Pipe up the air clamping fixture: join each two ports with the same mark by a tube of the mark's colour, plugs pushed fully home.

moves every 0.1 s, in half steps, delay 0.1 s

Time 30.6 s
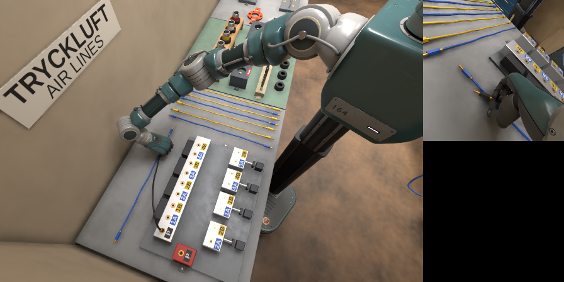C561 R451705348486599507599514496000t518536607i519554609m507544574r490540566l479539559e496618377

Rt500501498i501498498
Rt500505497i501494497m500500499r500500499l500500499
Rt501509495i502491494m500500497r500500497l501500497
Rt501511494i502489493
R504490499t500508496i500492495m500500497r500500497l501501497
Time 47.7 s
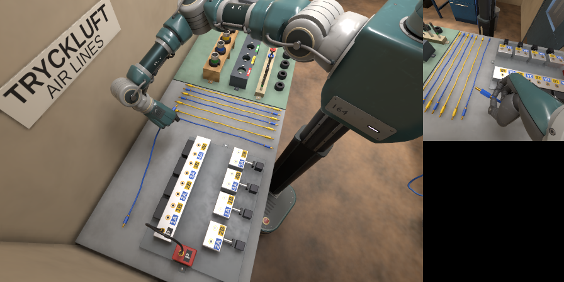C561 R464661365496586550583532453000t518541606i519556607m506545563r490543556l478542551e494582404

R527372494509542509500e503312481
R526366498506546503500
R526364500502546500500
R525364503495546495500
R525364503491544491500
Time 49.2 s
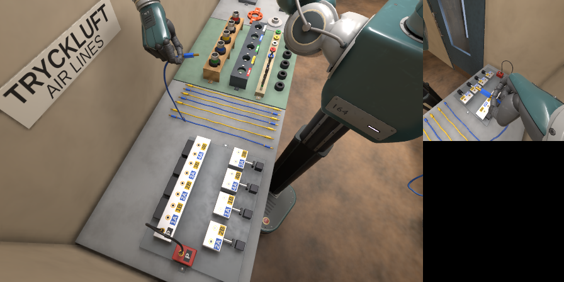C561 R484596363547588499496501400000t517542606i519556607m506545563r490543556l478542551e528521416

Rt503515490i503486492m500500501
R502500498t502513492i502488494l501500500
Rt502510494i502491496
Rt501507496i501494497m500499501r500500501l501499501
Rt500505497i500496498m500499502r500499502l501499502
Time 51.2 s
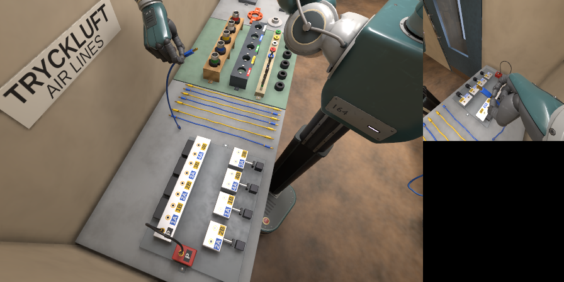C561 R484596363547588497494500400000t519541607i521556608m506544566r490542559l478541553e529521416

Rt502515490i502487492m500500499r500501499
Ri503487492m500500499r500501499l500501499
Rt502516489i502486491m500501498r499501499
Rr499500499
Rr500500499
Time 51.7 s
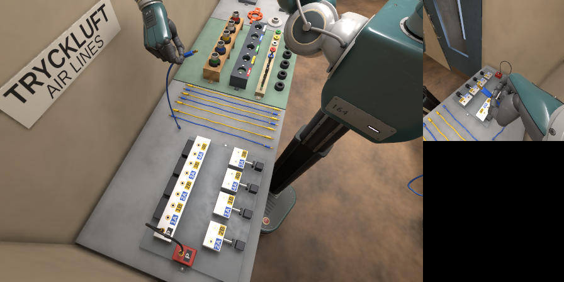C561 R484596363547588497494500400000t517541607i519556608m507545564r490543557l478542552e529521416

Rr500500499l500500499
hold
hold
R501504494498498502500
R500510486
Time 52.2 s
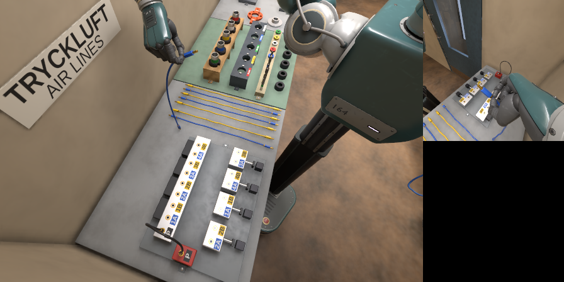C561 R484596363547588497494500400000t518541607i519556608m507545563r490543556l478542551e529521416

R498520470494492503500e475528506
R496530456489486506500
R494540444484476512500
R494546440480468519500
R496546440476462528500
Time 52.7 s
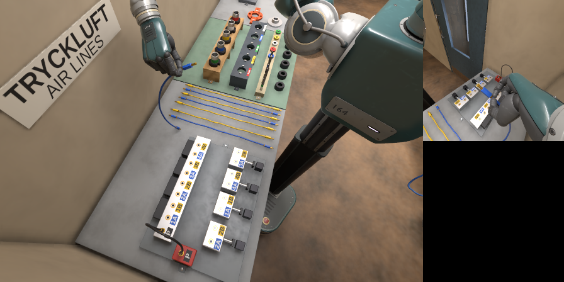C561 R483602355543590495504492400000t518541607i519556608m507545563r490543556l478542551e522528417

R498542444472460532500t503519486i503483488
R499540448469460535500t503518488i503484490m500500499
R499542450464460533500r500501499
R497544448462460530500t502516489i502486491
R492546447459462528500
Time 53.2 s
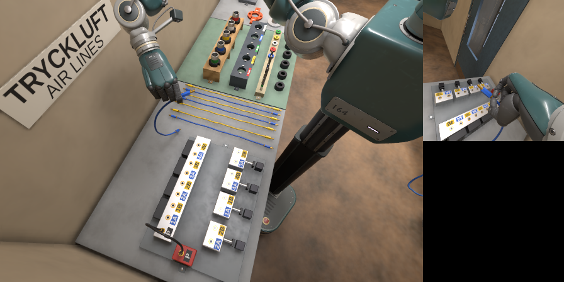C561 R480614340521596482542475413000t517541607i519556608m507545562r490543556l478542551e512542418

R492550443457464526500
R491554439455466526500
R491558435453470527500
R491562433452476529500
R490564431450482531500
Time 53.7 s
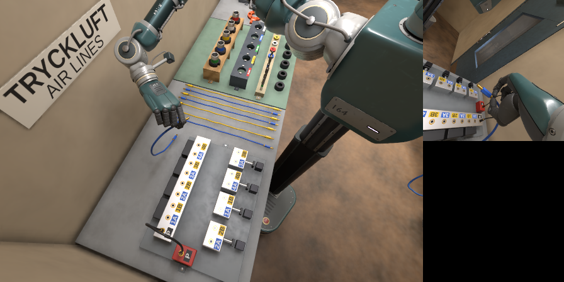C561 R477626326510589455571461441000t518541607i520556608m507545562r490544555l478542551e500559413

R490566429450486533500t502518488i502484490
R492566428451490537500
R492568428453496539500
R490564431453500541500t503521485i504482487
R493564432454502543500t504523482i505479485
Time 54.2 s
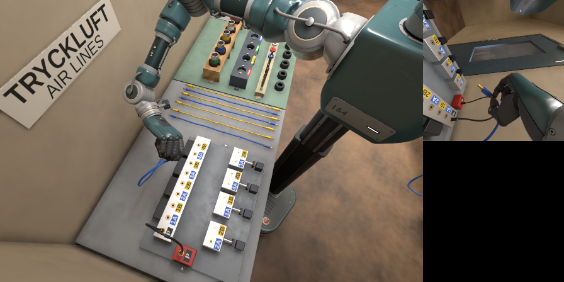C561 R473642306497562422588465469000t517541607i519556608m507545562r490544555l478542551e491574402

R491562435456504547500t505526479i506477482
R491562433460506546500t505528476i506475479
R490560431468508543500t506529474i507473477
R492560430475510540500t506529473i507473476e498572446
R491554435487512534500e501560449
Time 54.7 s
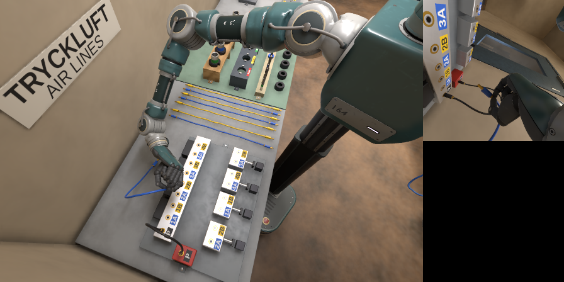C561 R469658286476520405596492474000t517542607i519556608m507545562r490544555l478542551e487594390

R491548439498514527500
R493536452503514518500
R497526466503510510500i507472476
R499516480503506506500
R500508488t505526477i506474480
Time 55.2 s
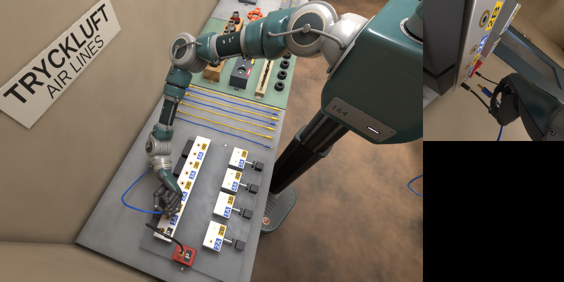C561 R466670272464510407593511465000t517542607i519556608m507545562r490544555l478542551e488606380

Rt505523481i505477484m500501498r500501498l500501499
Rt504520485i504480487l500501498
R504498499t503516488i503484490
Rm500500501r499500500l501500500
Rt503516488m500499501r500500501l501499501
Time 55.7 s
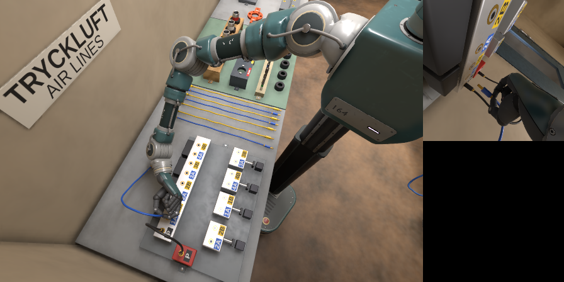C561 R465671270462510408592512464000t517542607i519556608m507546560r490544554l477543549e488607378

Rm500499501
Rm500499501
R504506499m500500501l500500501
R504516499
R504526499
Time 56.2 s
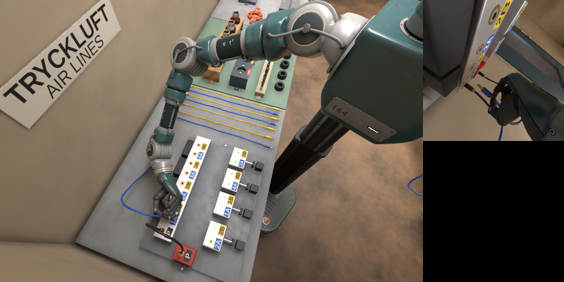C561 R466672270463510408592512464000t518541607i519556608m507545562r490544555l478542550e489607378

R502528500r500499500
R504524497
R504518499l501500500
R504512501504500499500
R503508504510502497500
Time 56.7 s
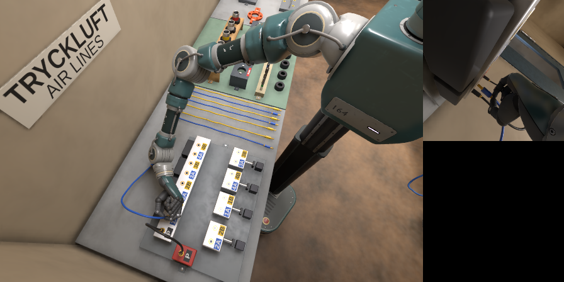C561 R466678270463510408592512464000t518541607i519556608m507545562r490543555l478542551e490612375

R505502505519502491500
R507500507525502488500
R505498509525504488500
R505500507521504491500
R505500505513502494500
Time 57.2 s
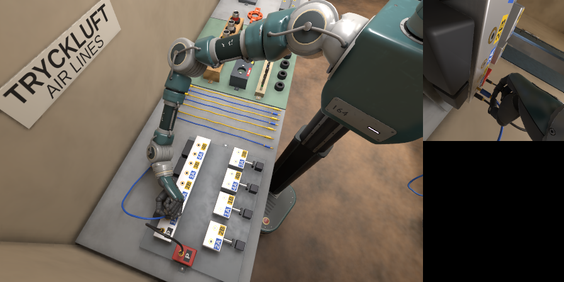C561 R466679271462529412592510463000t518541607i519556608m507545562r490543555l478542551e487606376

Rt502514491i502487492m500500501r500500501l500499501
Rt502513492i502488493m500499503r500499502l501499502
Rt502513491m500499503r500499503l501499502
Rt502514491i502487492m500499503r500499503l501499502
Rt502515490i503486492
